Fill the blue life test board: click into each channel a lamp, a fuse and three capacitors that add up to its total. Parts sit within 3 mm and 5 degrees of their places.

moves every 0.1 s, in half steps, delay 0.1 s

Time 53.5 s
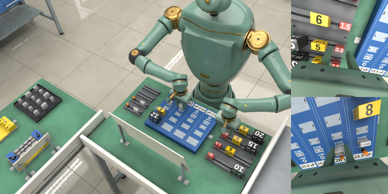C550 R511823493501600502422500562029e457763539 L566824448501600501421500561043e637767453

hold
R501502502 L501502502
R501504502 L501506502503498501500
R500508500 L501508502
R500508500 L503508501
R501508502 L503510501
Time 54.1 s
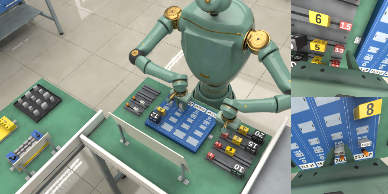C550 R511824493501600501422500562029e457764539 L566825448501600502420499561043e637768453

R501508502 L501510502
R501510502 L499508503
R500510500 L500508500
R501508502 L500510500
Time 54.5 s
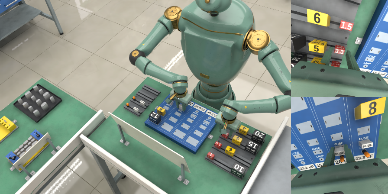C550 R511826493501600501422500562029e457765540 L566827448501600502421499561043e637769454

R501510502 L500510500
R501512502 L500510500
R501514502 L500508500
R501516502 L500508500
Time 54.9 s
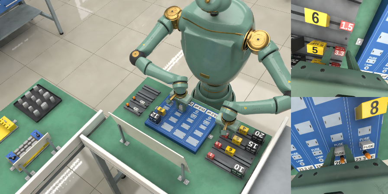C550 R511827493501600501422500562029e457766540 L566829448501600502421499561043e637770454

R501518502 L500510500
R501516502 L500508500
hold
hold
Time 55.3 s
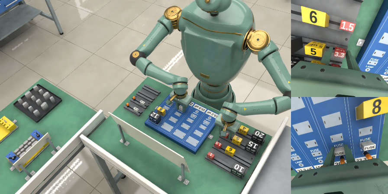C550 R511829493501600501422500562029e458767540 L566831448501600502421499561043e637771455

R501506502e501512506 L500500500500500500460
R500502500500500500511 L500500500500500500460
L500498500500500500468
R501496502 L501496502
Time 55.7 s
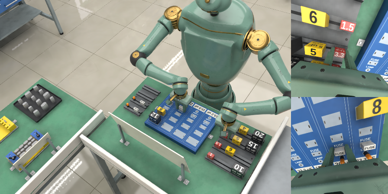C550 R511829493501600502422500562040e458768540 L566831448501600502421499561031e637771455

R501478502 L499480503
R498458501 L492460506
R489434506 L464450526
R474422511 L430454548
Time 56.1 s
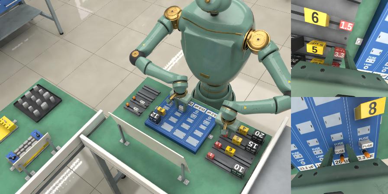C550 R511825493501600501422500562040e457765540 L565827448500600502420499561031e637769454

R444446523 L403468565
R418482534e450492563 L390484574e381512484
R394506543e442512587 L385494581e371516496
R382516546500500500486e445514601 L383498582e368512507
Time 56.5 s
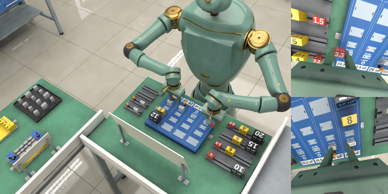C550 R500814497501600501422500562040e449757547 L547820461501600501420500561031e617769449

R377520549e452512607 L385498581e369506517
R378520551e462510604 L385498581e371502530
R377520549 L385498579e375502541
R379520548 L385498579e380500555
